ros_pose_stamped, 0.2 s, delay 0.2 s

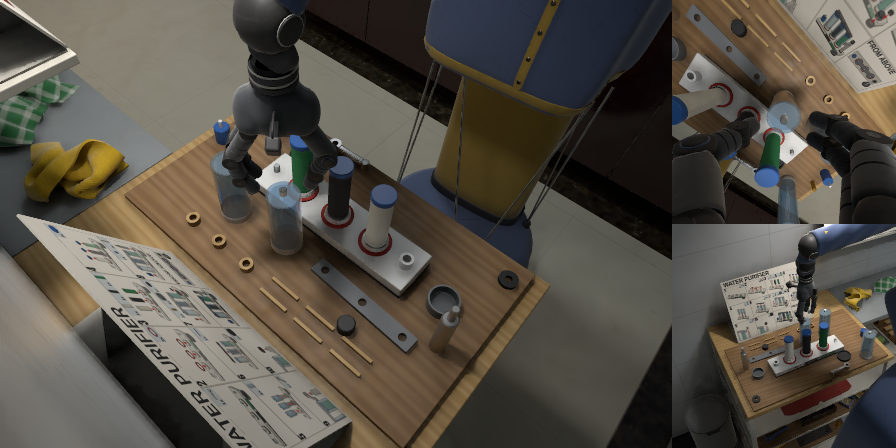R 713 -113 186, 0 0 -100, 57 -82 0, 63, tips 0 -44 177, 15 42 178, -15 42 178. Camera 1069 230 760, -48 -32 -82, -60 80 4
pose: {position: {x: 0.7131, y: -0.1126, z: 0.1860}, orientation: {x: 0.955, y: 0.297, z: -0.001, w: 0.000}}
gripper: {position: 0.0633}
thumb: {thumb_x: 0.0000, thumb_y: -0.0436, thumb_z: 0.1769}
index: {index_x: 0.0152, index_y: 0.0421, index_z: 0.1779}
middle: {middle_x: -0.0152, middle_y: 0.0423, middle_z: 0.1780}

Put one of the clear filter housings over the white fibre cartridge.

pose: {position: {x: 0.7137, y: -0.1107, z: 0.1695}, orientation: {x: 0.954, y: 0.301, z: 0.000, w: -0.004}}
gripper: {position: 0.0640}
thumb: {thumb_x: 0.0000, thumb_y: -0.0439, thumb_z: 0.1769}
index: {index_x: 0.0152, index_y: 0.0425, index_z: 0.1779}
middle: {middle_x: -0.0152, middle_y: 0.0427, middle_z: 0.1780}
